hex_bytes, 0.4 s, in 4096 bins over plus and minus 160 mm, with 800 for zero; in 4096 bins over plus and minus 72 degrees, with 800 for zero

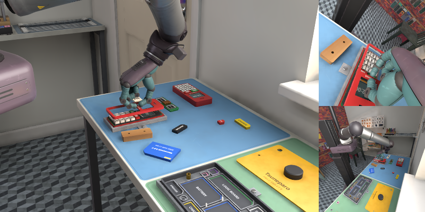R -64 415 896, 0 100 0, -92 0 -40, 0, tips 17 35 106, 19 55 108, 7 45 63, -10 43 56, -22 42 51. Base. Camera 450, 0 41 91, 100 0 0

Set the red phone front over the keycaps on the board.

8098048247FE800818FFF800800800800800800800800800800800800800800800800800800
